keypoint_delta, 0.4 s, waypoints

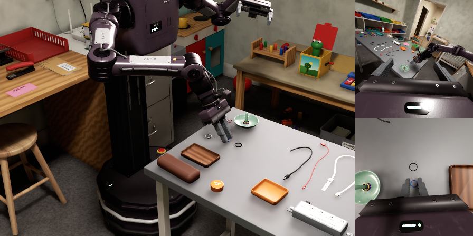R 147 850 1309, 41 85 -31, -60 0 -80, 20. L 278 559 1697, -19 17 -97, -96 -25 15, 110. Camera 1666, -1 51 86, 100 3 0

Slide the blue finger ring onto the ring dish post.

R510470510497500496502500503 L500500500500500500500500500
